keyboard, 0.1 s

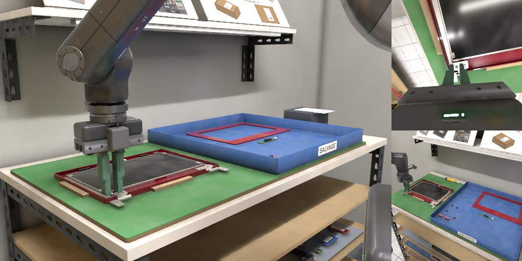R -153 231 647, 0 100 0, 79 0 62, 13. Base. Camera 1064, 0 20 98, 100 0 0

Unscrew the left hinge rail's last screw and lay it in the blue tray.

> f1 e1
